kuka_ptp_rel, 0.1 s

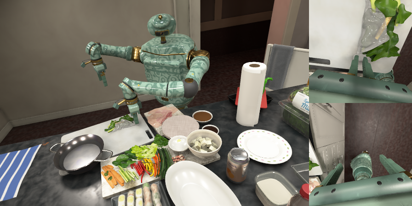R joints 129 63 -97 118 -114 124 -142, 420 -290 150, 0 0 -100, -42 -91 0, 110. L joints 96 19 -81 86 126 -120 70, 533 64 23, -1 0 -100, -61 -79 0, 14. Torso joints 256. Camera 1096 681 614, -66 -55 -51, -57 81 -13

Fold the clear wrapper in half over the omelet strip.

L: PTP_REL {A1 -0.03, A2 0.22, A3 0.07, A4 -0.09, A5 -0.01, A6 -0.04, A7 -0.29}
